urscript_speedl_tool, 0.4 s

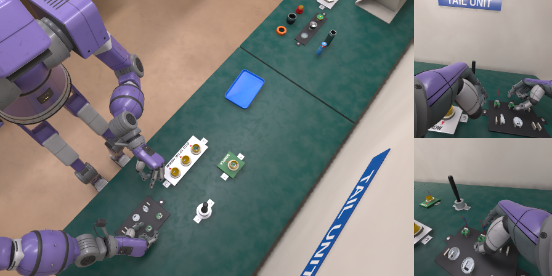R -149 1090 101, 30 77 57, 88 0 -47, 24, tips 15 20 124, 15 74 125, 6 43 74, -10 40 66. L -138 1018 237, -1 71 -71, -93 26 27, 0, tips 21 -44 81, 17 -48 124, 6 -43 75, -10 -40 66. Base. Camera 1128, 4 93 37, 100 -5 0

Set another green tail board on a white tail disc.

speedl(in_tool([-0.017, -0.006, 0.019, 0.00, 0.00, 0.00]), a=5) # right
rq_move(204) # right
set_thumb([0.000, 0.010, 0.000]) # right
set_index([0.000, -0.010, 0.000]) # right
set_middle([0.000, 0.000, 0.000]) # right
set_ring([0.000, 0.000, 0.000]) # right
speedl(in_tool([0.000, 0.000, 0.000, 0.00, 0.00, 0.00]), a=5) # left
rq_move(255) # left
set_thumb([0.000, 0.000, 0.000]) # left
set_index([0.000, 0.000, 0.000]) # left
set_middle([0.000, 0.000, 0.000]) # left
set_ring([0.000, 0.000, 0.000]) # left
set_base([0.000, 0.000, 0.000])
